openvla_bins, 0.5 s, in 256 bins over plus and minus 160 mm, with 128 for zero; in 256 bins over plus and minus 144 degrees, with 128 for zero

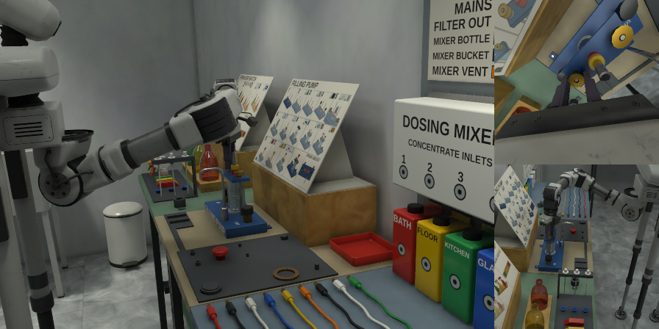R -51 -2 1445, 5 97 23, -28 24 -93, 27. Base. Camera 485, -5 -97 -23

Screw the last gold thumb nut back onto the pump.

127 128 128 131 183 141 0 128 128 128
